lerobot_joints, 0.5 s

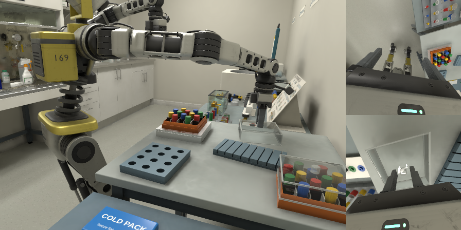R joints 89 58 -105 53 -81 77 -133, 503 -509 60, 0 0 -100, -79 -61 0, 35. L joints 119 17 -89 88 117 -100 73, 402 27 326, 0 0 -100, 0 -100 0, 110. Torso joints 434. Base. Camera -317 -960 337, 62 73 -28, 77 -64 3
{"right_j1.pos": 88.9, "right_j2.pos": 57.7, "right_j3.pos": -104.8, "right_j4.pos": 53.1, "right_j5.pos": -80.7, "right_j6.pos": 77.3, "right_j7.pos": -133.0, "right_grip.pos": 31, "left_j1.pos": 118.8, "left_j2.pos": 17.4, "left_j3.pos": -89.4, "left_j4.pos": 88.2, "left_j5.pos": 117.4, "left_j6.pos": -99.6, "left_j7.pos": 73.3, "left_grip.pos": 100, "t1.pos": 434.0, "forward.pos": 0.0, "left.pos": 0.0, "turn_left.pos": 0.0}

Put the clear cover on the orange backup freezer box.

{"right_j1.pos": 89.1, "right_j2.pos": 57.7, "right_j3.pos": -105.0, "right_j4.pos": 53.7, "right_j5.pos": -81.2, "right_j6.pos": 77.1, "right_j7.pos": -132.5, "right_grip.pos": 0, "left_j1.pos": 118.8, "left_j2.pos": 17.4, "left_j3.pos": -89.4, "left_j4.pos": 88.2, "left_j5.pos": 117.4, "left_j6.pos": -99.6, "left_j7.pos": 73.3, "left_grip.pos": 100, "t1.pos": 434.0, "forward.pos": -0.2, "left.pos": 0.0, "turn_left.pos": 0.0}
